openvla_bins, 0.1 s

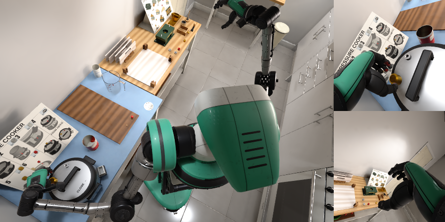R 244 -432 799, -37 -1 93, -38 -91 -16, 77, tips 15 1 124, 21 92 126, 4 93 125, -13 93 121, -27 93 108. L -549 323 831, -14 45 88, 43 83 -36, 42, tips 15 -18 124, 21 -75 125, 3 -75 126, -12 -76 121, -28 -78 109. Base. Camera 1986, 13 -45 -88

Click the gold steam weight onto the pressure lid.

128 128 128 128 128 128 202 128 128 128 128 128 128 128 128 128 128 128 128 128 128 128 125 124 131 128 128 128 111 128 128 128 128 128 128 128 128 128 128 128 128 128 128 128 128 128 128
